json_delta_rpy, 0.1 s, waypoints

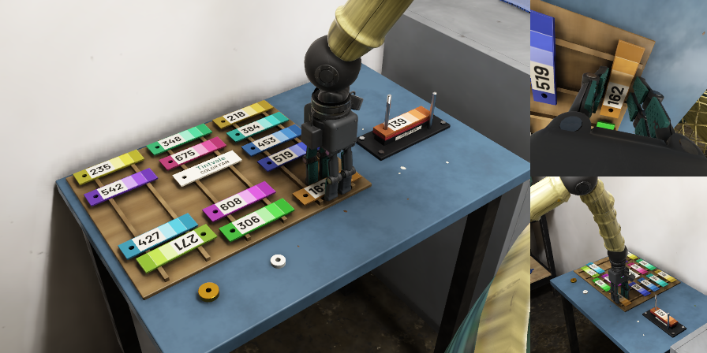R 641 -458 814, -1 0 -100, -98 21 1, 43. Base. Camera 133 187 1500, 55 -53 -64, -71 -70 -3

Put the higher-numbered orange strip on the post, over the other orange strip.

{"arm": {"position": {"x": -0.1, "y": 0.5, "z": 0.9}, "rotation": {"roll": 0.2, "pitch": -0.1, "yaw": 0.2}, "grip": 0.27}}
